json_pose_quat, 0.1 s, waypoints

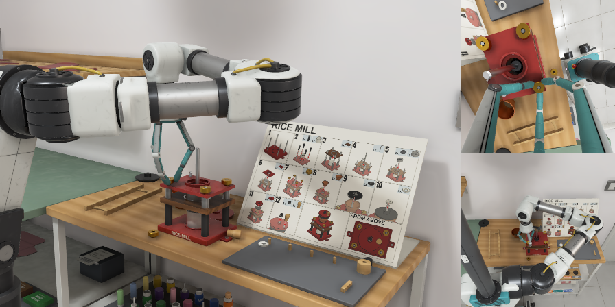R 389 -172 137, 3 -4 -100, -65 75 -5, 19, tips 0 -16 199, 18 3 199, -10 10 198. Base. Camera -531 -906 471, 83 50 -22, 52 -85 2
{"arm": {"position": [0.389, -0.172, 0.137], "rotation": [0.006, -0.350, 0.937, -0.025], "gripper": 0.019, "thumb": [0.000, -0.016, 0.199], "index": [0.018, 0.003, 0.199], "middle": [-0.010, 0.010, 0.198]}, "base": [0.000, 0.000, 0.000]}

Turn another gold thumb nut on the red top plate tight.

{"arm": {"position": [0.388, -0.170, 0.137], "rotation": [0.008, -0.285, 0.958, -0.024], "gripper": 0.004, "thumb": [0.000, -0.001, 0.194], "index": [-0.006, 0.002, 0.191], "middle": [-0.001, -0.004, 0.192]}}
